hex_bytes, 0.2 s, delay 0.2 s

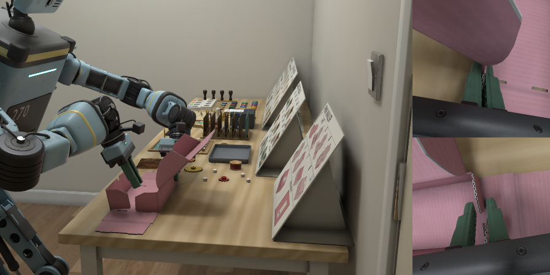R -184 439 1282, 43 90 2, -8 6 -100, 16. L -98 494 1489, -9 76 -64, -99 0 15, 3. Base. Camera 533, 0 24 97, 100 0 0

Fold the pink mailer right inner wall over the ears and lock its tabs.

72796B7E08696564E674F800800800800800800FF0800800800
